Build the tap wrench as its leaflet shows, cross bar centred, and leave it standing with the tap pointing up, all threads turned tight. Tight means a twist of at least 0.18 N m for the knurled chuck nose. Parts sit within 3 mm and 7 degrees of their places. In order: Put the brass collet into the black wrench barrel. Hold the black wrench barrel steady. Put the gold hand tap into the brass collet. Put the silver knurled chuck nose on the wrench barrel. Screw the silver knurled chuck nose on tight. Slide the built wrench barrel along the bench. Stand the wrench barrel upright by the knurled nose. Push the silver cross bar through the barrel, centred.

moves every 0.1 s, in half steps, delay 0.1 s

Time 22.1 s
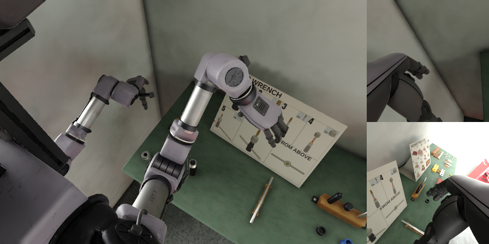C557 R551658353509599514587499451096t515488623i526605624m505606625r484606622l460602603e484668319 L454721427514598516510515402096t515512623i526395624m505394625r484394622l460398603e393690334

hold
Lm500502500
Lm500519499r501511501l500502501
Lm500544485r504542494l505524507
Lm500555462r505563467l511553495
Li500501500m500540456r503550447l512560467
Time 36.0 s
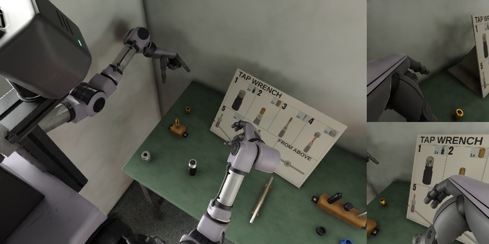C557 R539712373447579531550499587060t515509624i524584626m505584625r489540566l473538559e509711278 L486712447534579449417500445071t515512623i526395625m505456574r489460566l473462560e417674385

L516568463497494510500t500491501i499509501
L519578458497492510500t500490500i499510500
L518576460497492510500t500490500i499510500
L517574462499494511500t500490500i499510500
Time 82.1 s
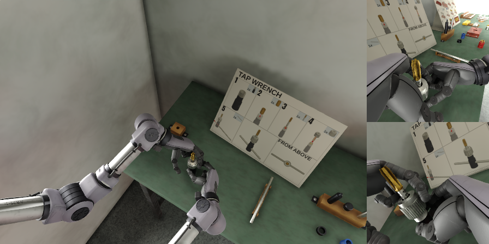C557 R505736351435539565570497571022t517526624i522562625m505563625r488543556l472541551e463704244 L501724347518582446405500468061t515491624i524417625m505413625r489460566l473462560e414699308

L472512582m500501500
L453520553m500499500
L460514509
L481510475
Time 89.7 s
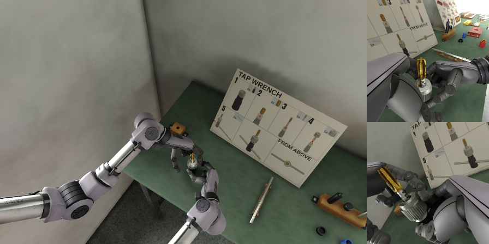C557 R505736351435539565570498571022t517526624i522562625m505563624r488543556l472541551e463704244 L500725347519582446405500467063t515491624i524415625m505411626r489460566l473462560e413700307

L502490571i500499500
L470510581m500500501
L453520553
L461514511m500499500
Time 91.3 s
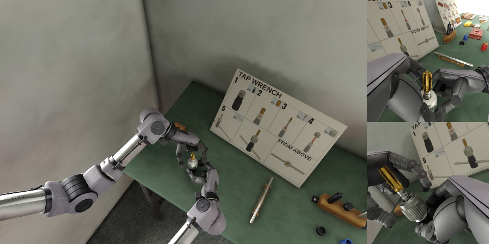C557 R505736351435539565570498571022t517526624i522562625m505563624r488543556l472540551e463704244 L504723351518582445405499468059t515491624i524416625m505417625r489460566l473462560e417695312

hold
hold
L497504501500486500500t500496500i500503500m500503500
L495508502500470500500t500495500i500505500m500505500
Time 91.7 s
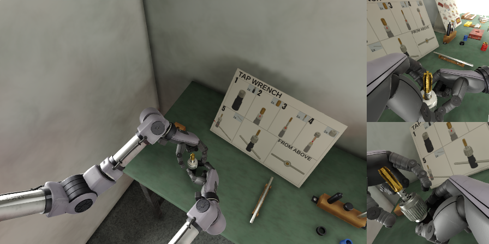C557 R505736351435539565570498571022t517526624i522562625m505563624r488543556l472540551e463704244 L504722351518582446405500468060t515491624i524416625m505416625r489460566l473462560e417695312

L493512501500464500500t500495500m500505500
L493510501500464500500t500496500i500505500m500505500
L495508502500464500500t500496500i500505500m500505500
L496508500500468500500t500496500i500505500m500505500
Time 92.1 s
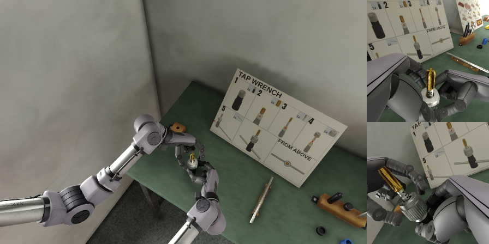C557 R505736351435539565570498571022t517526624i522562625m505563624r488543556l472541551e463704244 L504724352531582451416500446049t515485624i523421625m505421625r489460566l473462560e414701304

L496506500500480500500t500496500i500505500m500505500
Lt500496500i500505500m500505500
Lt499496500i500505500m500505500
Lt499496500i499505500m500505500
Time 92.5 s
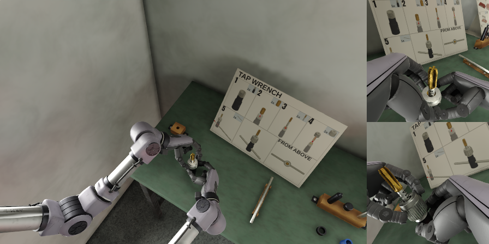C557 R505736351435539565570498571022t517526624i522562625m505563624r488543556l472541551e463704244 L503725353538582457425500434038t516481624i523428625m505428625r489460566l473462560e414703298

Lt500501500i499505500m500505500
Lt500501500i500501500m500505500
Lt501491499i500504499m500503499
Lt502474493i499512496m500510495r500500498l500500498
Lt503468490i499515495m500513494r500500497
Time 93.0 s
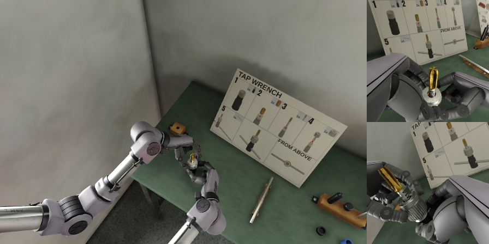C557 R505736351435539565570498571022t517526624i522562625m505563624r488543556l472541551e463704244 L504725353538582457425500434033t515480625i522432626m505433626r489460566l473462560e414703298

Li499515495l500500497
Lt503469490i499517495m500515494r500500497
Lr500500497l500500498
Lt503468489i499518495l500500498
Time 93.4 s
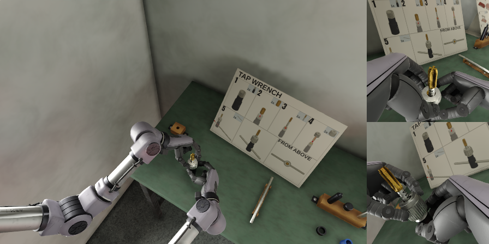C557 R505736351435539565570498571022t517526624i522562625m505563624r488543556l472540551e463704244 L503725352538582457425500434029t515477624i522433625m505433625r489460562l473462556e414703298

L498502499500510500500t503467488m500516494r500499497l500500498
L500502500500520500500t503466488i499518494l500500498
L499502502500524500500t504464486i498520493m500517493r500499497l500499498
L500502500500524500500t504460483i498522492m500519492l500499498
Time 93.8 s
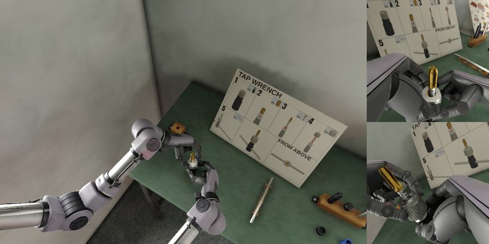C557 R505736351435539565570498571022t517526624i522562625m505563624r488543556l472541551e463704244 L503725353535582454420500440029t515477624i522433625m505433625r488459559l473462554e414702301

L500500500500526500500t504459483r500499498l500499498
L500500500500526500500
L500502500500518500500r500499499l500499499
L499502497499512502500
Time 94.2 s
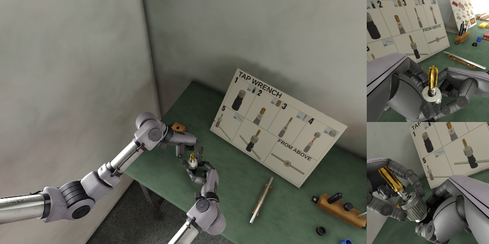C557 R505736351435539565570498571022t517526624i522562625m505563624r488543556l472541551e463704244 L504725353525582449410500457029t516477624i522433625m505434624r488458556l473461552e415699308

L499500497497510501500
L499500497498510499500
L499500497500510500500
L499500497500510500500
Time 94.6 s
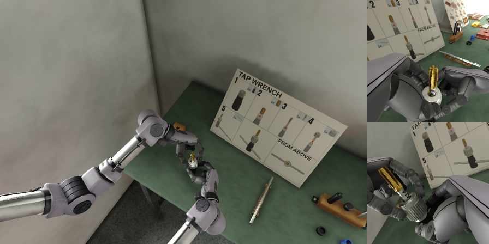C557 R505736351436539566571497571022t517525624i522562625m505563624r488543556l472541551e463705244 L504725353522582447407500462029t517477624i522433625m505434624r488457556l472460551e415697311

L498500499500510500500
L499502497499510502500t502459482l500499499
L499500497499510502500
L499500497500510500500
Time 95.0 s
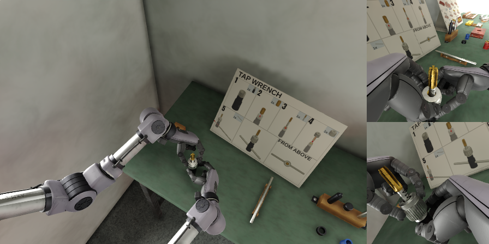C557 R505736351436540566571497571022t517525624i522562625m505562624r488543556l472541551e463705244 L504725353518582446405500468029t517477624i522433625m505434624r488457556l472460551e416695313

L499500497498510499500
L499500497497510501500
L499500497499510502500
L499500497500510500500
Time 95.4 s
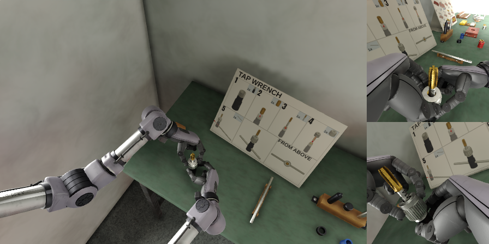C557 R505736351436540566571497571022t518525624i522562625m505562624r488543556l472541551e463705244 L504725353515582444403500474029t517477624i522433625m505434624r488457556l472459550e417692316

L499500497500510500500t501459482m500518493
L499500497500510500500
R499502497500500500500 L499502497500500500500
hold
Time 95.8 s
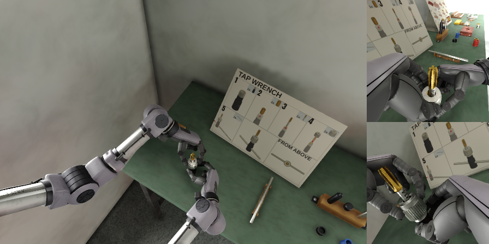C557 R505736351436540566571497571022t518525624i522562625m505562624r488543556l472541551e463705244 L504725353512582444402500479029t516477624i522433625m505434625r488457556l472459550e418690318

hold
hold
L498502499
Lt500466488i499517494m500514494
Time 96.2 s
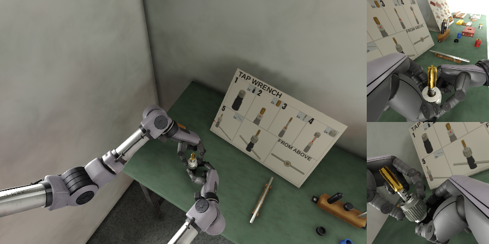C557 R505736351436539566571497570022t517525624i522562625m505562624r488543556l472541551e463705244 L504725353513582444403500477029t516477624i522433625m505434625r488457556l472459550e418691317

Lt499486497i500507498m500506498
Lt500501500i500499500m500500501
Lm500499500
hold
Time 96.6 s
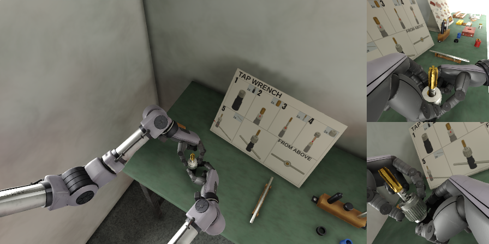C557 R505736351436539566571497570022t517525624i522562625m505562624r488543556l472541551e463705244 L504725353513582444403500477032t516479625i522432625m505432625r488457556l472459550e418691317

Lt500500499i500499500
Lt500502500i500498500m500498500
Lt499505500i501494500m500494500r500501502l500501502
Lt499507500i501491500m500489500r500502506l500501504
Lt499504500i501494500m500492500r500503507l500501504
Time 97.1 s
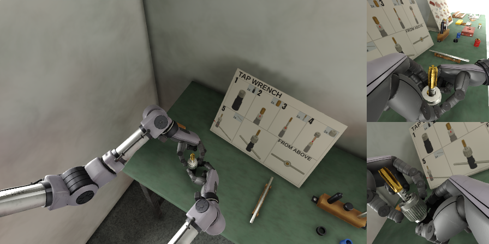C557 R505735351436539566571497570022t517525624i522562625m505562624r488543556l472541551e463705244 L504725352513582444403500478037t516481624i523429625m505429625r488457556l472460551e418691317

Lt500501500m500497500r500502506l500501505
Lt500499500r500500504l500501504
Lr500500503l500501504
Lt500499500l500501503
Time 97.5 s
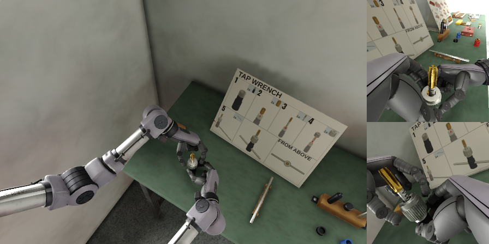C557 R505735351436539566571497570022t517525624i522562625m505562624r488543556l472541551e463705244 L504725353513582444403500478048t515485624i523423625m505422625r489460564l473461557e418691317

L500500500500498500500r500500501
L498500499500486500500
L496502498500474500500
L496502496500470500500
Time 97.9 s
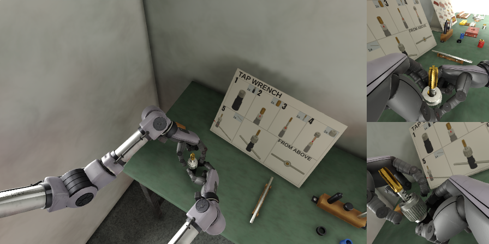C557 R505735351436539566571497571022t517525624i522562625m505562624r488543556l472540551e463705244 L504725353517582445404500471047t515484624i523423625m505422625r489460566l473462560e417692316

L496500496500468500500
L495500497500466500500
L496502498500466500500
L496500498500468500500
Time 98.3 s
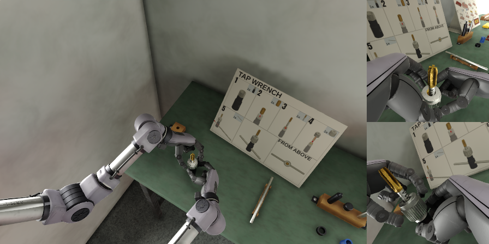C557 R505735351436539566571497571022t517525624i522562625m505562624r488543556l472540551e463705244 L503725352529582451414500449047t515484624i523423625m505422625r489460566l473462560e414700307

L497500496500470500500
L496500498500480500500
hold
hold
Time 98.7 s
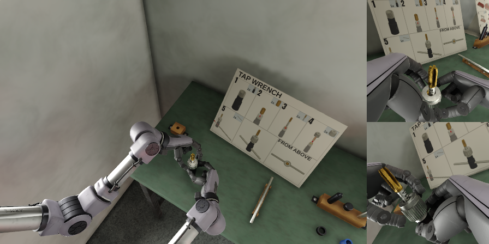C557 R505735351436539566571497571022t517525624i522562625m505562624r488543556l472541551e463704244 L503725352538582457425500434047t515484624i523423625m505422625r489460566l473462560e414703298

hold
R498506499 L501502498t500499500i500501500m500501500
R499508497 Lt500495500i500505500m500504500
Lm500504500
R497512496 Lt500495500i500505500m500504500
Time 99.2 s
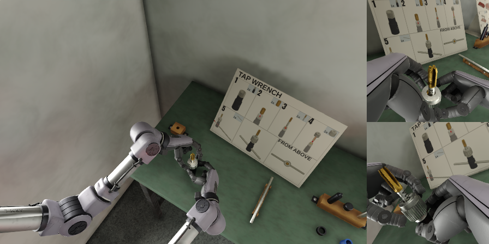C557 R505736351436539566571497571022t517525624i522562625m505562624r488543556l472541551e463705244 L503725352538582457425500434044t515483624i523424625m505424625r489460566l473462560e414703298

R498512495 Lt500496500i500505500m500504500
R498514495 Lt500496500i500505500m500504500
R496516494 Lt500501500i500505500m500504500
R497518492 Li500501500m500504501
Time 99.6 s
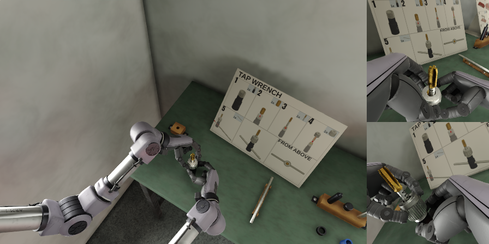C557 R505736351436539566571497571022t517525624i522562625m505562624r488543556l472540551e463705244 L503725352538582457425500434034t515479625i522430626m505429625r489460566l473462560e414703298

Lm500504501
Lm500505500
Lt500490498i500506499m500504498l500500499
Lt502474493i499514496m500511495r500500498l500500498
L496502498499502502500t503461485i498520493m500517491r500500497l500500497
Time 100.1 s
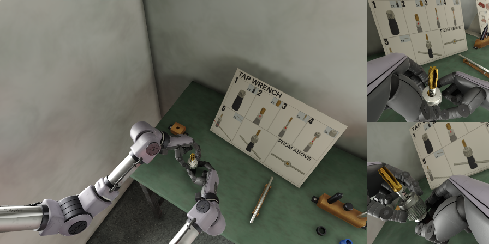C557 R505736351436539566571496571022t517525624i522562625m505562624r488543556l472541551e463705244 L503725353538582457425500434032t515479624i522432625m505433626r489460566l473462559e414703298

L498500499499510502500t504462486m500518492r500500497
L500500500500520500500t503469490i499516495m500514494r500500497l500500498
L500500500500524500500t503465487i499518494m500516493r500500497l500500498
L500500500498526499500t503461485i498520494m500517493r500500497l500500498
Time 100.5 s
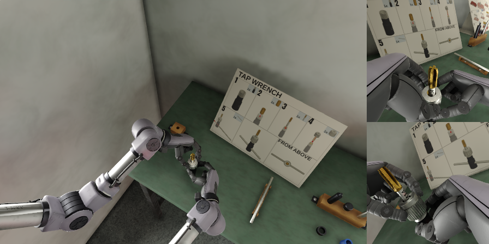C557 R505736351436539566571496571022t518525624i522562625m505562624r488543556l472541551e463705244 L503725353533582454419500442029t516478624i522433625m505434625r489460562l473462556e414702301

L501500498498526499500t503459483i498521492m500518492r500500497l500500498
R496518494 L499500497500524500500r500499497l500499498
Rt501541482m500484493 L500500496500520500500l500499498
L500500496500514500500r500499498l500499498
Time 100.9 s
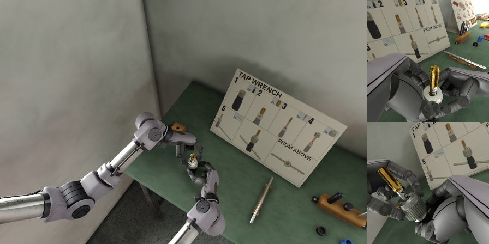C557 R505736351436539567571496570022t518525624i522562625m505562624r488543556l472541551e463705244 L503725353525582449410500456028t516477624i522433625m505434625r488459558l473462554e415699308

L498500495497510501500
R497502496500500500500 L497502496500498500500
Lt502461484r500498499l500499499
L497502496
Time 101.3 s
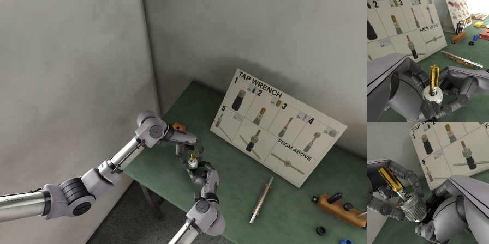C557 R505736351437539567572496570022t517525624i522562625m505562624r488543556l472541551e463705244 L503725353524582449409501458028t516477624i522433625m505434625r488459556l473461552e415697310

hold
hold
R500502500 Lt501470490i499517495m500513495
R502502501 Lt500489498i500506499m500505499
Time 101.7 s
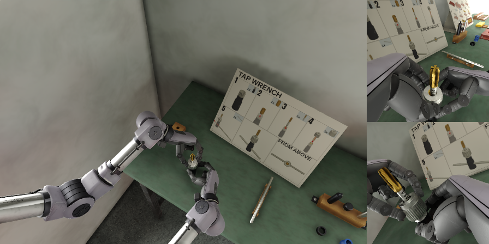C557 R505736351437539567572496570022t517525624i522561625m505562624r488543556l472541551e463705244 L503725353524582449409500458028t516477624i522433625m505434625r488457556l472460551e415698310

R502500501 Lt500501500i500499500m500499500
hold
Lt500501500m500499500
L498498504i500500499m500499500
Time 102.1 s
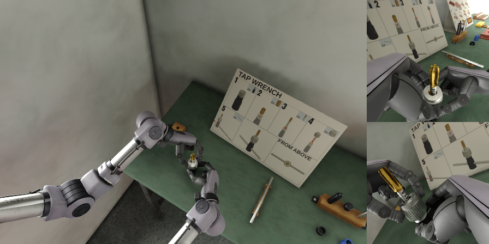C557 R505736351437539567571496570022t517525624i522561625m505562624r488543556l472541551e463705244 L503725353524582448409500458032t516478624i523430625m505432625r488457556l472460551e415698310

L488478528t500503500i500498500m500497500
L476456553t500506500i501494500m500493500r500501503l500501502
R500492500500498500500 L469444570t499507500i501490500m500490500r500503506l500501504
R499484497500496500500 L469446570t499507500i501491500m500490500r500503507l500501504
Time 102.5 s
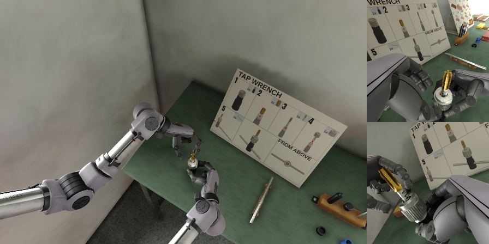C557 R505735351436539567571496570022t516525624i522562625m505562624r488543556l472541551e463705244 L500719360524582448409500458041t516483624i523426625m505427625r488458557l472461552e414696315

R496482491500486500500 L469446570t499504500i500495500r500501506l500501505
R494484486502476501500 L472448564i500499500r500500504l500501504
R492490480502468501500t508540482m500480491 L484466541r500500503l500501503
R487492478500466500500 L497488514
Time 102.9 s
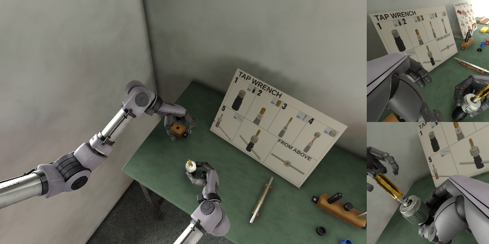C557 R504733348428539558562497578022t511526624i522561625m505564625r488543556l472541551e466704243 L493708374524582448409500458054t515488624i524419625m505419625r489460565l473462558e411690327

R486492475500464500500 L500500500t500499500l500500501
R486494475502464501500t510540482m500480490
R488496478502466501500
R487496478500466500500
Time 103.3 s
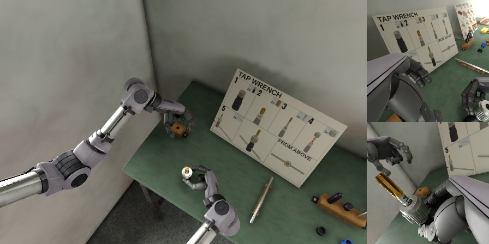C557 R500733342416538538540496592022t512526624i522561625m505564625r488543556l472541551e474700244 L493708374524582448409500458053t515487624i524419625m505419625r489460566l473462559e411688329

R492494485500478500500
hold
Rt509540482
R501498503
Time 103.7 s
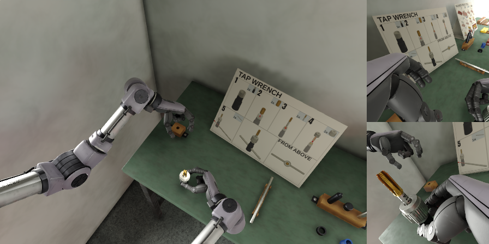C557 R498733339412538527528496596022t513526624i522562625m505564625r488543556l472541551e480696246 L493708374524582448409500458053t515487624i524419625m505419625r489460566l473462559e411688329

L502500501
R501498503498500499500
R499502506493500496500
R497506510487500495500t508541481i498480491
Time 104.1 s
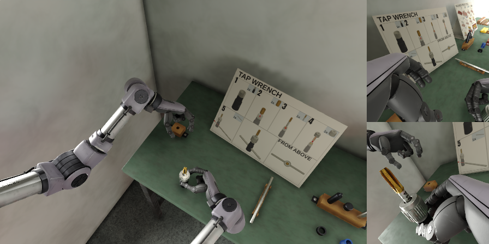C557 R498733339412539527528497596022t516525624i522562625m505562624r488543556l472541551e480695247 L493708374524582448409500458053t515487624i524419625m505419625r489460566l473462559e411688329

R498508508488500496500
R500508504495500497500
R502504501t505541481m500483492
hold
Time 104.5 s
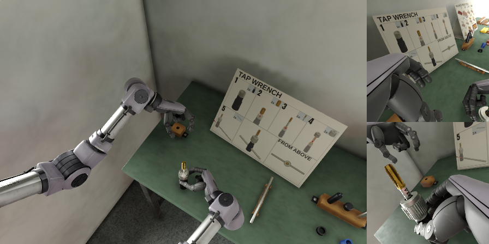C557 R497735340413543524528503596021t519526624i522562625m505561624r488543556l472541551e479694249 L493708374524582448409500458053t515487624i524419625m505419625r489460566l473462559e411688329

R502498501
hold
R502500501t502531489i499484494m500488495 L501498494498502499500t500498500i500502500m500501500
Rt501511497i499494498m500496498 L499492462492508498500t500496500i500504500m500504500
Rt500499500i500501500m500501500 L497484427486516497500t500490499i500505500r500500499l500500499
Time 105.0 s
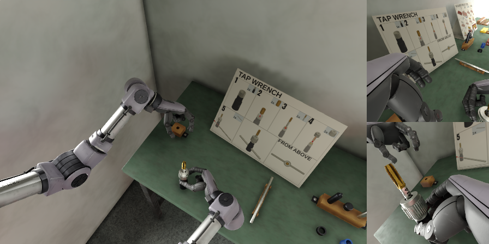C557 R497735341413543524528503596022t519525624i522562625m505562624r488543556l472541551e479694249 L493708374524582448409500459052t515487624i524420625m505419625r489460566l473462559e411688329

R501500498 L498482407482520495500t500499500i500501500m500500501r500500501l500500501
Ri500501500m500501500 L499480405482520495500t500499500i500501500m500500501r500500501l500500501
Rt500501500i500501500m500501500 L498480407481520497500t500502500m500501500
R505498498t501499499i500503500m500503500 L498480407481522497500
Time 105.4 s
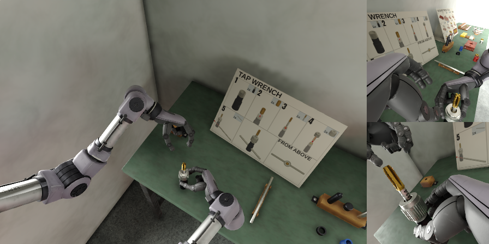C557 R497735340413543524528503596026t519522625i522564625m505563624r488543556l472541551e479694249 L493704356519575437404499470045t515482624i523423625m505421626r489460566l473462560e410694322

R533488492t499496499i501507500m500507500r500499503l500499502 L499480405479522496500t500501500r500500499
R564476481500498500500t498494499i501510500m500510500r500498506l501498505 L499480403480520495500m500501500
R576472469500498496500t497493500i501511500m500511501r500497507l501497506 L500480406480520495500
R571478457502496492500t497496501r500498506l500498505 L499482412482520495500l500500499
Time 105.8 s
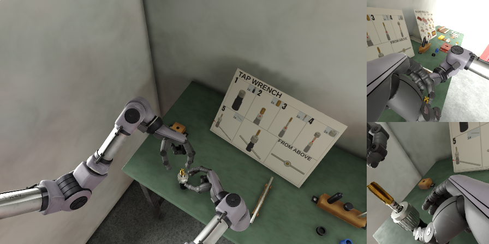C557 R504733339413543524527503596037t518519624i523571625m505570624r488542559l472539553e485690249 L492699335510565425401499485044t515483624i523424625m505423625r489460566l473462560e412698313

R558488442505492485500t498499501r500499504l500499504 L498488443489514499500
R552492428509490478500t499501500 L499496479
R549496417512488472500m500501500
R545500411513486471500r500500501 L499500502498500499500
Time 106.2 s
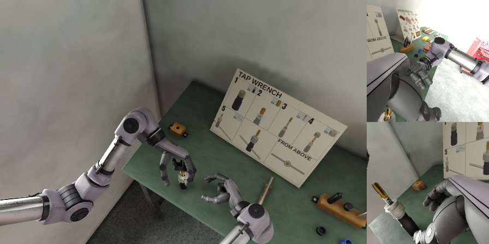C557 R518729327417552521523496597048t515515625i523578625m505577625r489540565l473537559e492689243 L492696323504559419400500495044t515483624i523424625m505424625r489460566l473462559e413700307

R544500408513484471500 L500500500
R543500410513484471500
R543502410514484471500
R541502409514486473500
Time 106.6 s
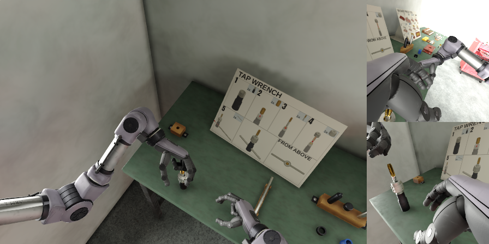C557 R528730307429567519510483598047t515516624i523578625m505578625r489540566l473537559e496694229 L491696323504558419400500495044t515483624i523424625m505424625r489460566l473462559e413700307

R543500410512486472500
R544502408513486471500
R543502410513484471500
R541502409513484471500
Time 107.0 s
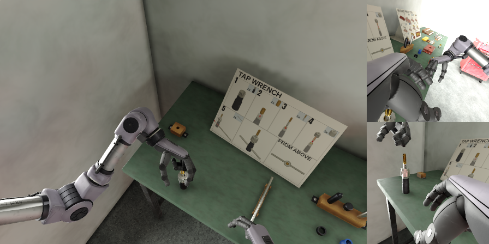C557 R538731288443580519494473596048t515516624i523578625m505578625r489540566l473537559e500696215 L491696323504558419400500495044t515483624i523424625m505424625r489460566l473462559e413700307

R542502407513486471500
R542502407513486471500
R541502409513486471500
R544502408513486471500
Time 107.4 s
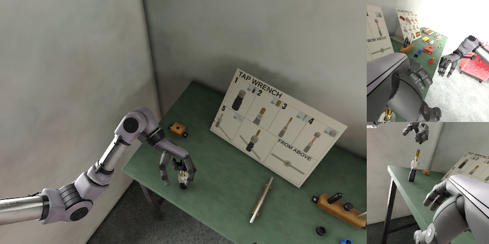C557 R548731268460589522477467592048t515516624i523578625m505578625r489540566l473537559e504694200 L491696323504558419400500495044t515483624i523424625m505424625r489460566l473462559e413700307

R544504408513486471500
R541506411512486472500
R532514429509488478500
R523522449506492483500
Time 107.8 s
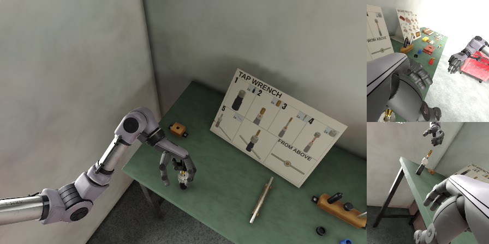C557 R558732249477593528460465585048t515516624i523578625m505578625r489540566l473537559e507690187 L491696323504558419400500495044t515483624i523424625m505424625r489460566l473462559e413700307

R512516477
R504506493
hold
hold
